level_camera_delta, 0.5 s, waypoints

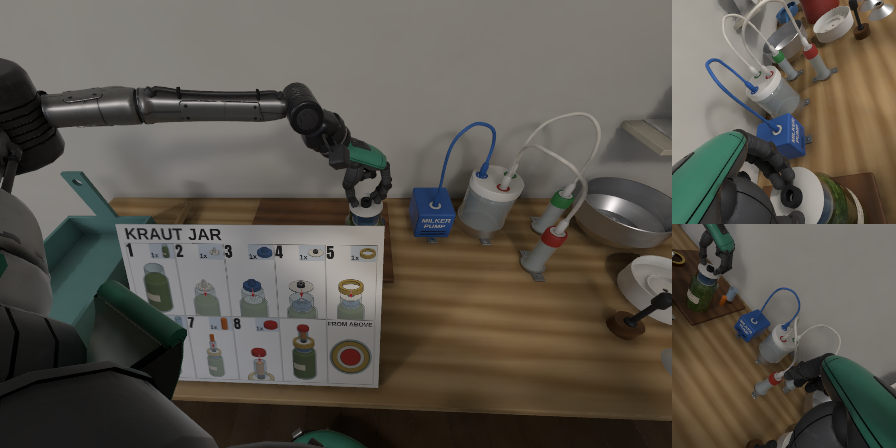R 435 194 149, 0 100 1, -26 0 97, 96, tips 15 -12 123, 21 106 124, 4 106 125, -13 107 122, -28 104 102. L 46 373 429, -1 100 1, -94 0 -35, 29, tips 15 -24 124, 23 -68 125, 6 -68 125, -10 -40 66, -21 -39 59. Base. Head 30 42. Camera 576, -3 72 69, 100 4 0

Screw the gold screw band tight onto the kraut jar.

R500500500 L457464512500500500566t500533500i500466500m500465500l500499500 B500500500
